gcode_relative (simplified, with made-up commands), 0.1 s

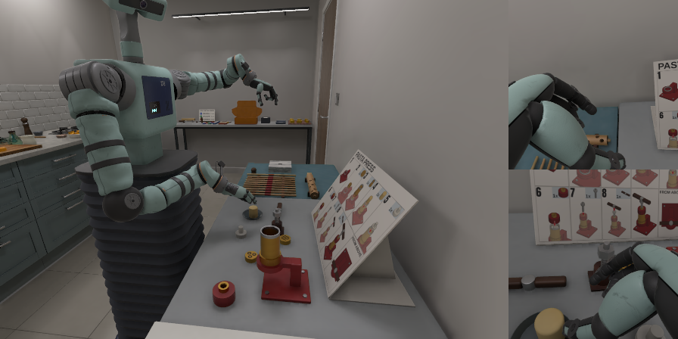R 374 2 98, 33 57 -76, 87 -50 0, 31, tips 13 9 104, 13 69 105, 5 37 63. L 438 202 441, 24 -43 -87, -87 -50 0, 34, tips 13 -7 105, 13 -71 105, 5 -36 62. Base. Camera 509 -828 499, -12 94 -32, 99 13 -2

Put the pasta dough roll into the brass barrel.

T1 G91 G1 X-0.8 Y3.0 Z-5.4 A0.6 B-0.4 C0.9 S30.9
